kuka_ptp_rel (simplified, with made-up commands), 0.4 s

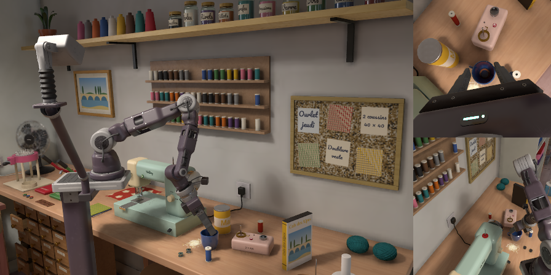R joints 0 66 -30 126 133 52 -153, 485 -61 83, 47 9 -88, 18 -98 0, 65. Camera 461 -1348 681, 2 98 -20, 100 -3 -4

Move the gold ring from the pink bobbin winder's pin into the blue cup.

PTP_REL {A1 -0.60, A2 -4.20, A3 -0.01, A4 0.22, A5 -2.22, A6 -3.56, A7 3.04}
